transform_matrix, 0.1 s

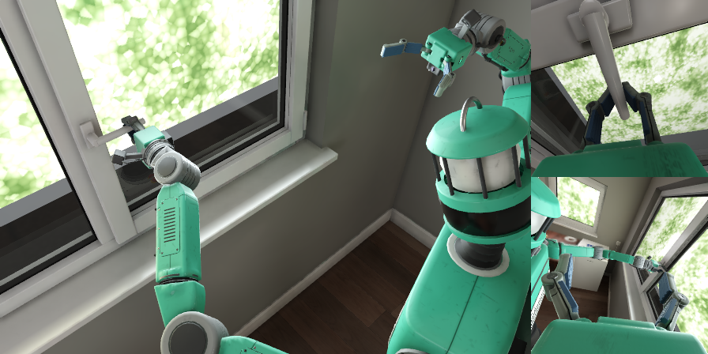R 284 -177 1580, 33 94 -7, 94 -31 15, 116. L 821 94 1393, 97 -26 1, -2 -3 100, 5. Camera 96 567 2009, 41 -58 -70, -82 -57 -1
right matrix: -0.119 0.938 0.325 0.284 0.114 -0.313 0.943 -0.177 0.986 0.149 -0.070 1.580; gripper: 0.116
left matrix: 0.257 -0.019 0.966 0.821 0.966 -0.027 -0.258 0.094 0.031 0.999 0.012 1.393; gripper: 0.005

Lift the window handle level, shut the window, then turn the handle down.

right matrix: -0.120 0.938 0.326 0.283 0.115 -0.313 0.943 -0.177 0.986 0.151 -0.070 1.580
left matrix: 0.251 -0.063 0.966 0.824 0.936 -0.237 -0.259 0.096 0.246 0.969 -0.001 1.377; gripper: 0.000
